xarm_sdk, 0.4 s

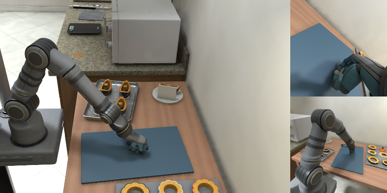R 505 -127 873, 0 0 -100, 97 -26 0, 3, tips 15 26 90, 16 48 92, 5 37 59. Base. Camera 412 -975 1746, 10 81 -58, 99 -9 5
arm.set_servo_cartesian([504.9, -127.0, 872.9, -180.0, -0.1, 74.9])
arm.set_gripper_position(35)
arm.move_thumb(14.6, 26.2, 90.3)
arm.move_index(15.8, 47.6, 92.0)
arm.move_middle(5.2, 36.6, 59.4)
base.move(0.0, 0.0, 0.0)

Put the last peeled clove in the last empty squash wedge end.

arm.set_servo_cartesian([495.0, -95.2, 920.8, -180.2, 0.8, 74.9])
arm.set_gripper_position(0)
arm.move_thumb(15.2, 28.8, 89.5)
arm.move_index(16.2, 45.2, 91.0)
arm.move_middle(5.2, 36.6, 59.8)
base.move(-0.1, -0.1, 0.0)
